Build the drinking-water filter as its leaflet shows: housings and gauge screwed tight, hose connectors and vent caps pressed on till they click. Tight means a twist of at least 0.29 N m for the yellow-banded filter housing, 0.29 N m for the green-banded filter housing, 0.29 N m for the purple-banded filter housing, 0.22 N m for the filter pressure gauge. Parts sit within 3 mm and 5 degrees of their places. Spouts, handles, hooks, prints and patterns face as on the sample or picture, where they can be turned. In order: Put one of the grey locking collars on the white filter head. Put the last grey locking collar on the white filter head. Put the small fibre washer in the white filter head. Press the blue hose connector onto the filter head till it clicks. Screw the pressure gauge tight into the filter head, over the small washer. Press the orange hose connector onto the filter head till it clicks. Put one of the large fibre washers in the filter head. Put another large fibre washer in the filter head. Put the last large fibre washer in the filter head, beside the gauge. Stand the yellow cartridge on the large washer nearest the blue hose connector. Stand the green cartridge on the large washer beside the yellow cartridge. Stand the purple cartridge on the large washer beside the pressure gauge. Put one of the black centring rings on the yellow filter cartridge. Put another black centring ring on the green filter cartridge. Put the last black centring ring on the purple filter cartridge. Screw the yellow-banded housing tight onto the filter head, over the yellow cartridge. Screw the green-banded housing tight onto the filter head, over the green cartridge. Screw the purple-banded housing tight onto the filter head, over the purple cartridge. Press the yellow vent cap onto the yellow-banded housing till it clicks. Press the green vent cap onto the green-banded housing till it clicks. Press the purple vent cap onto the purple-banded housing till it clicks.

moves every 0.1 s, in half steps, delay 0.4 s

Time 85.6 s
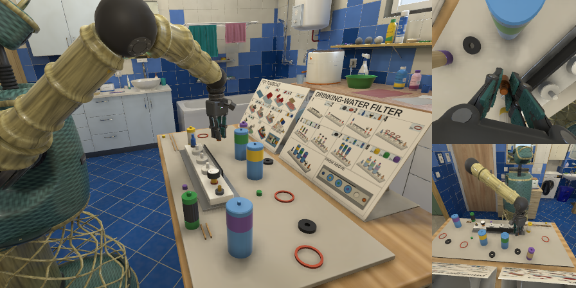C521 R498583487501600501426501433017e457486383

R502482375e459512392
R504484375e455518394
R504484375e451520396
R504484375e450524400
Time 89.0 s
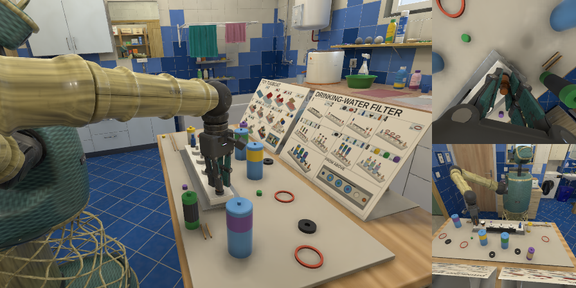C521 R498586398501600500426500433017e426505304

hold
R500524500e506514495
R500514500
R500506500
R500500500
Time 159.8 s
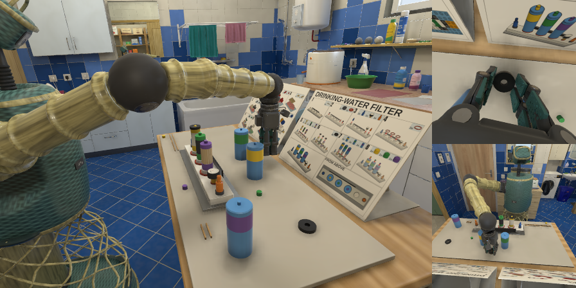C521 R545586460500600500509500400040e461512374

R386458485e455446428
R371470481e450450423
R369478481e450456427
R374484484e453462436
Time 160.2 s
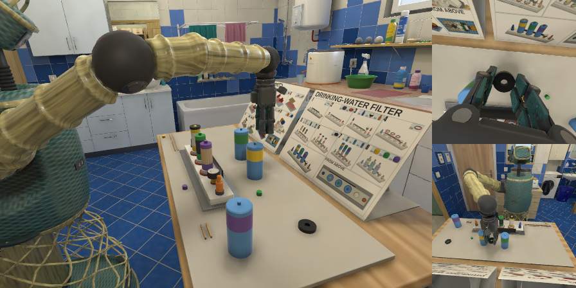C521 R539566459500600500510500400040e455502372

R380488486e456470444
R400494488e463478455
R423500490e473486467
R453508495e486494479
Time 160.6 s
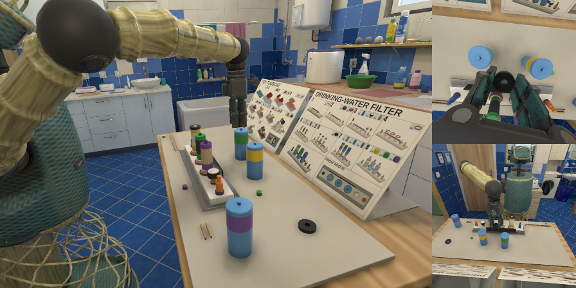C521 R513559455501600500510500400040e445490356

R476514496e497502490
R490510499
hold
hold
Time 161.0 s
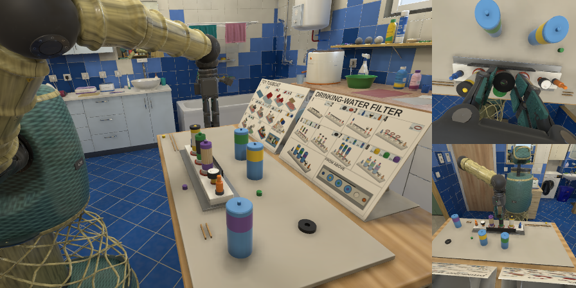C521 R491557452501600500510500400040e436485345

R500500502
hold
hold
R490500499
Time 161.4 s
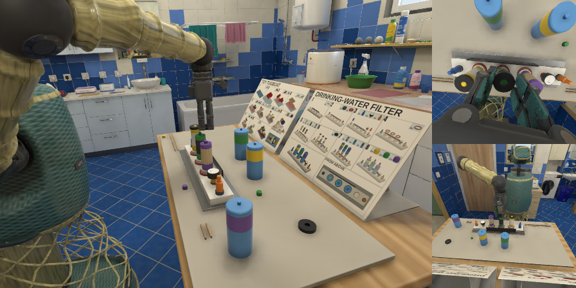C521 R488559452500600500510500400040e436485344

R478502498
R472508497
R474512497
R484520498
R496522500e508510497
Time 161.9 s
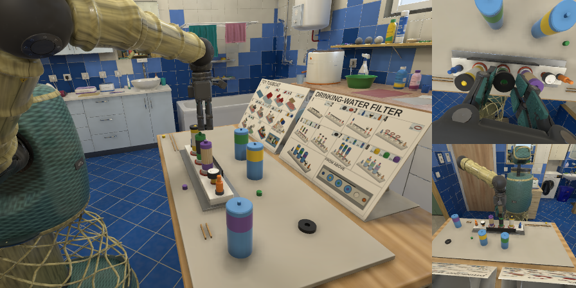C521 R487559452500600500510500400040e435485344

R500520502e510512499
R500516500e506508499
R498508500
hold
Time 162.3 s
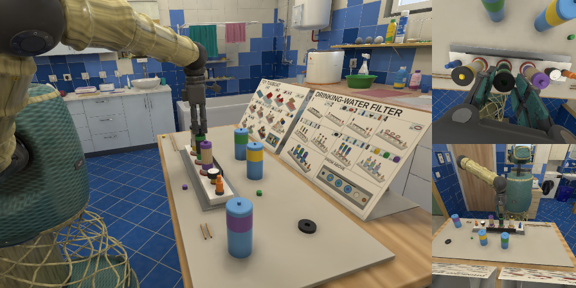C521 R482562451500600500510500400040e434484342

hold
R500500500
hold
hold
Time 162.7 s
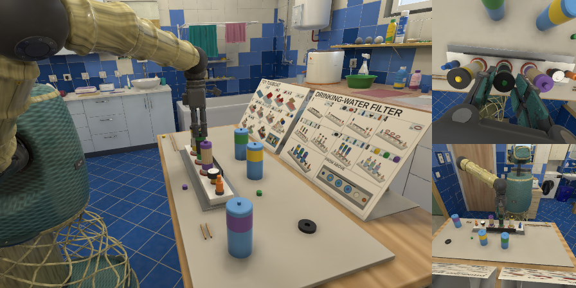C521 R482565451500600500510500400040e435485342

hold
R500500502500500500520
hold
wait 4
R500488500
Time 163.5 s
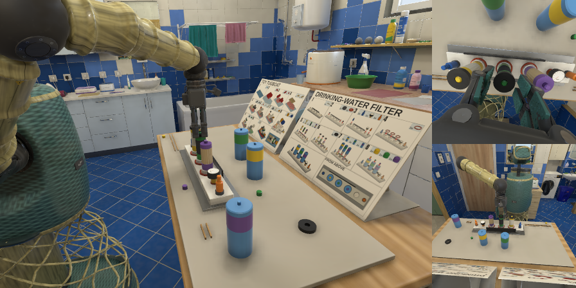C521 R482565451500600500510500400061e435485342

R502472498
R507452489
R516440478e484490485
R530456463e492504477
R545484447e495516470
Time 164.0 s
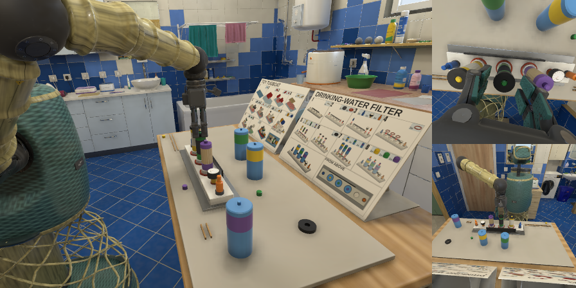C521 R483564451500600500510500400061e435485342

R561512428e500528462
R572530412e504536455
R577540408e506540455
R577546408e506544459
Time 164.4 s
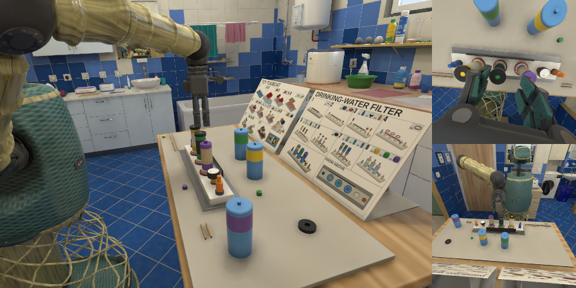C521 R486554446500600500510500400061e432483339

R577548410e506544463
R575548408e507542467
R575548408e507540473
R577548408e510540477
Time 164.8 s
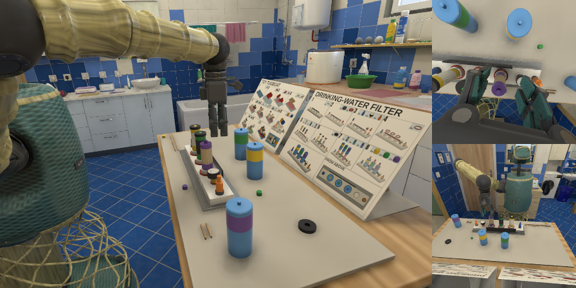C521 R501559429500600500510501400060e433491330

R577548410e512542481
R575546410e513540485
R575548408e515540488
R575548410e518538494
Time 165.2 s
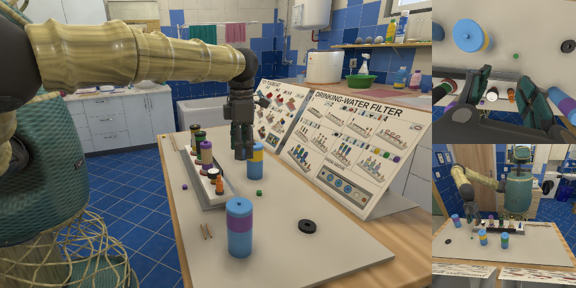C521 R518569409499600501510501400061e434500322

R572548416e518538498
R567546423e520538502
R552542439498500498500e519534504
R540538454
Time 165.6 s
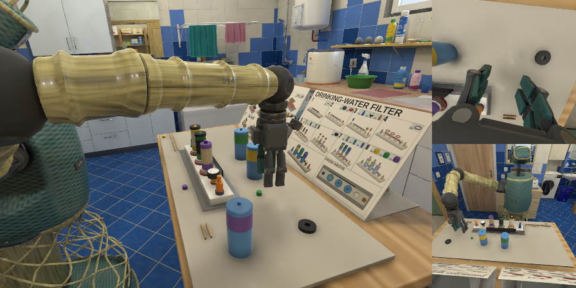C521 R534579389499600501510501400060e437509319

R523528474
R513520489
R506508497
hold
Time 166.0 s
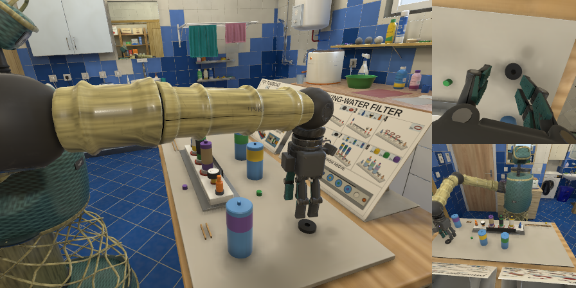C521 R549589372499600501510501400061e441518319

R498498502
hold
R498500502
R496510504
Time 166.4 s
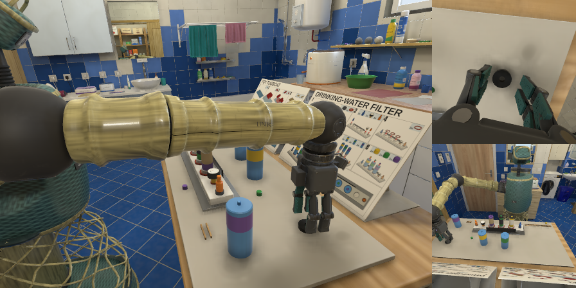C521 R552594368500600500510500400061e443520320

R493518507
R495522507
R498520504
hold
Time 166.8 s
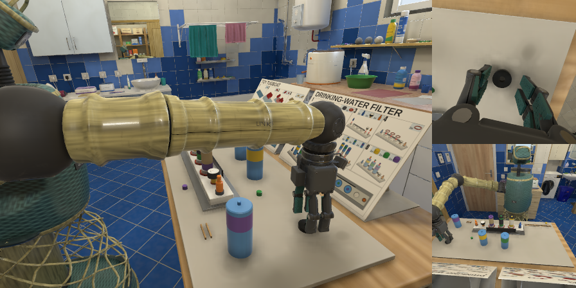C521 R552594369500600500510500400061e443520319

hold
hold
R498500502500500500476
hold
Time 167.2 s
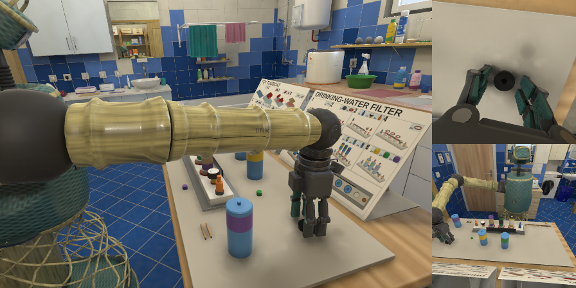C521 R551599369500600500510500400061e443521319

hold
hold
hold
hold
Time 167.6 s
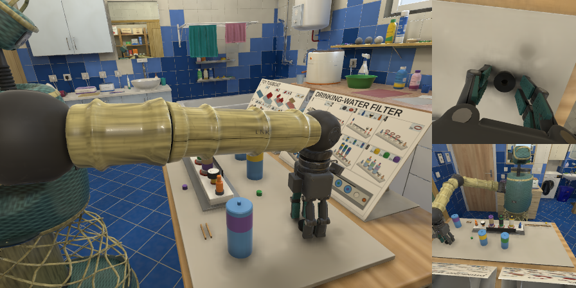C521 R551599370500600500510500400057e443521319

R498486500
R496472504e496494496
R484460520
R469454535
R449448555
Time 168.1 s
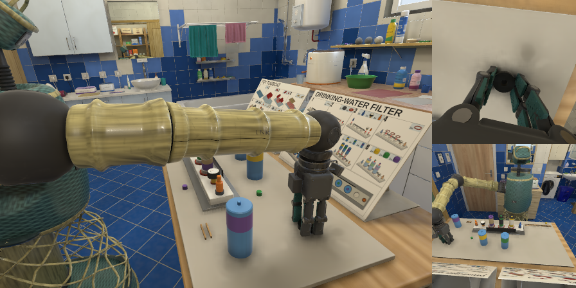C521 R551599370500600500510500400039e443521319

R435446573e477462494
R428446582e480464498
R426446584e480462502
R424446584e482460506
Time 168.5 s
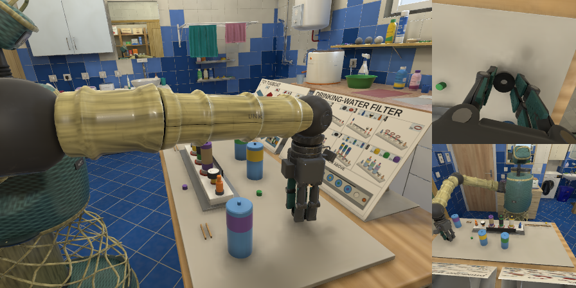C521 R547591375500600500509500400039e441518318

R424444584e485460510
R424444584e485460514
R426446584e488460517
R424446586e490460523
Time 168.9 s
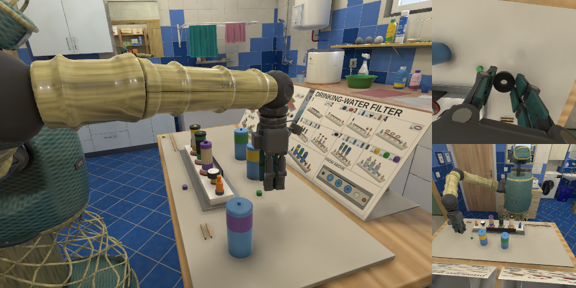C521 R531579392501600499510499400039e436509318

R426446586e490460525
R430454579e491462527
R435462573e493466527
R446474562e496474522
